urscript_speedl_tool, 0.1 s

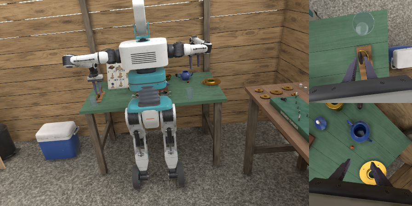R 315 721 2146, 0 100 0, 86 0 50, 76. L -586 802 1914, -2 100 0, -100 -2 0, 27. Base. Camera 1619, -4 45 89, 100 10 0

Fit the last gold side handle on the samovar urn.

speedl(in_tool([0.000, 0.000, 0.000, 0.00, 0.00, 0.00]), a=5) # right
rq_move(103) # right
speedl(in_tool([0.001, 0.004, 0.096, 0.00, 0.00, 0.00]), a=5) # left
rq_move(202) # left
set_base([0.000, 0.000, 0.00])
